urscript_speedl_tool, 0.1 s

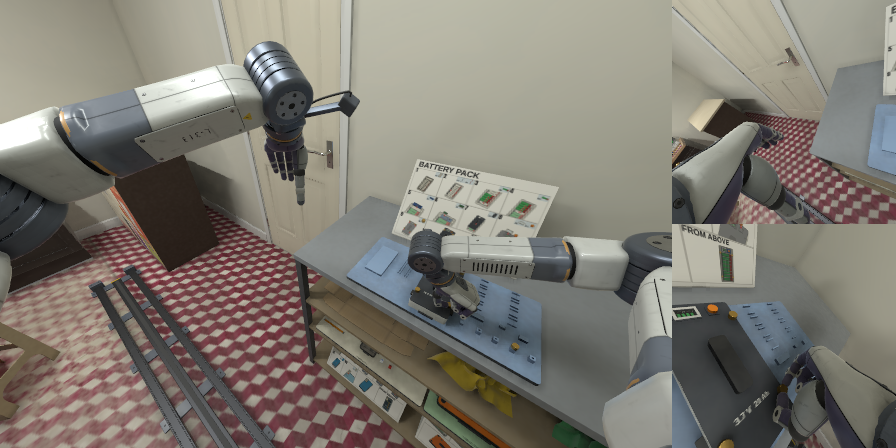R 298 521 347, 0 100 0, 98 0 -20, 3, tips 17 33 107, 19 57 108, 7 45 63, -10 43 56, -22 42 51. L -83 218 446, 0 100 0, 23 0 -97, 96, tips 15 12 123, 21 -106 124, 4 -106 125, -13 -107 122, -28 -104 102. Base. Camera 560, 0 58 81, 100 0 0

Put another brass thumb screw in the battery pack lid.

speedl(in_tool([0.001, 0.005, 0.000, 0.01, 0.07, 0.29]), a=5) # right
rq_move(255) # right
set_thumb([0.000, 0.000, 0.000]) # right
set_index([0.000, 0.000, 0.000]) # right
set_middle([0.000, 0.000, 0.000]) # right
set_ring([0.000, 0.000, 0.000]) # right
set_little([0.000, 0.000, 0.000]) # right
speedl(in_tool([0.000, 0.000, 0.000, 0.00, 0.00, 0.00]), a=5) # left
rq_move(0) # left
set_thumb([0.000, 0.000, 0.000]) # left
set_index([0.000, 0.000, 0.000]) # left
set_middle([0.000, 0.000, 0.000]) # left
set_ring([0.000, 0.000, 0.000]) # left
set_little([0.000, 0.000, 0.000]) # left
set_base([0.000, 0.000, 0.00])
